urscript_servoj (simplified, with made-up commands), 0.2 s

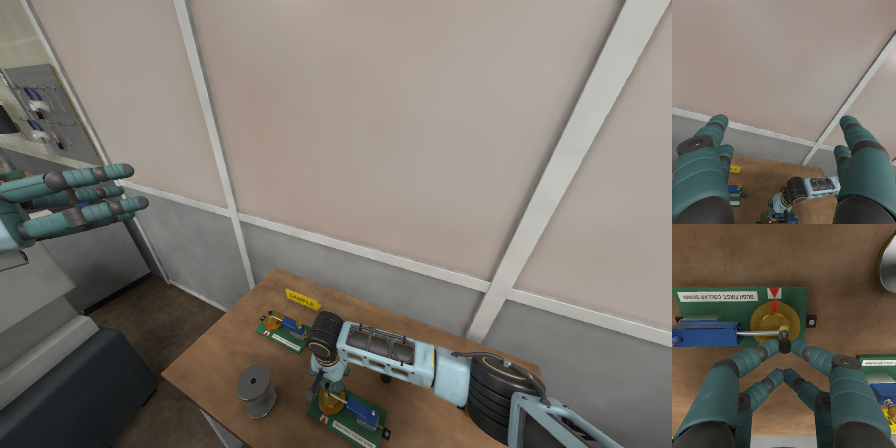R joints 52 13 -78 83 47 -88 6, 451 -9 87, 9 -4 -99, 49 87 1, 9, tips 19 -11 130, 19 13 131, -19 5 131, -19 -6 131. L joints 31 40 31 132 -90 82 -67, 428 259 620, 74 -67 -7, -59 -70 41, 112, tips 19 66 131, 19 -66 131, -19 -66 131, -19 66 131. Torso joints 750. Base. Camera 144 -4 737, 86 -5 -50, -6 -100 0
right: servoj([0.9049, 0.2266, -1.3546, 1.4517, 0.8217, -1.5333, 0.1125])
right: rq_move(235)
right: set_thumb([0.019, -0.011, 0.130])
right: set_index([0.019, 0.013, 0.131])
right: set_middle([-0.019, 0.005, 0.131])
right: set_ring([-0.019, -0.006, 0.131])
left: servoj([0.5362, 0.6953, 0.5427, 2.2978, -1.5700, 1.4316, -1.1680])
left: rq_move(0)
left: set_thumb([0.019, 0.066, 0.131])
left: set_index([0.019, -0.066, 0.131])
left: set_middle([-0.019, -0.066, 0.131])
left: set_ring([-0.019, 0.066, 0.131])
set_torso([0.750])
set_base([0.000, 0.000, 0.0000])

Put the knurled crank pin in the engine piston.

right: servoj([0.8965, 0.2189, -1.3608, 1.4319, 0.8135, -1.5163, 0.1081])
right: rq_move(255)
right: set_thumb([0.019, -0.003, 0.127])
right: set_index([0.019, 0.001, 0.125])
right: set_middle([-0.019, -0.010, 0.124])
right: set_ring([-0.019, 0.008, 0.124])
set_base([0.000, 0.000, -0.0001])
